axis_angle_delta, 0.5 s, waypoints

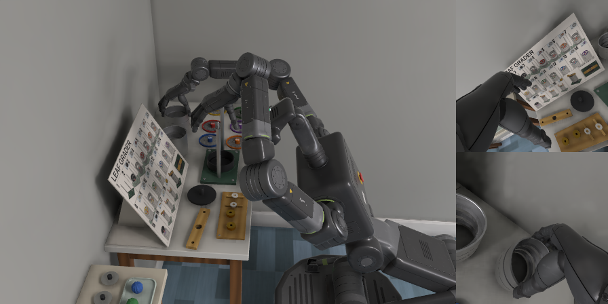R 693 -412 85, 0 0 -100, 100 0 0, 93, tips 16 -10 123, 21 97 126, 4 99 125, -13 96 121, -28 95 107. L 476 70 350, 0 0 -100, -100 0 0, 96, tips 15 12 123, 21 -106 124, 4 -106 125, -13 -107 122, -28 -104 102. Base. Camera 343 1272 1132, 7 -81 -59, -100 -8 0

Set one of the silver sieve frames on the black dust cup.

right position: 0.0 0.4 2.5; rotation: 0.24 -0.96 0.14 0.2; gripper: 7.8; thumb: 0.1 5.2 0.1; index: -0.1 -3.0 -0.1; middle: 0.0 -2.0 -0.1; ring: 0.1 -0.9 0.1; little: 0.0 -0.3 0.1
left position: 0.1 0.1 0.0
base: 0.0 0.0 0.0
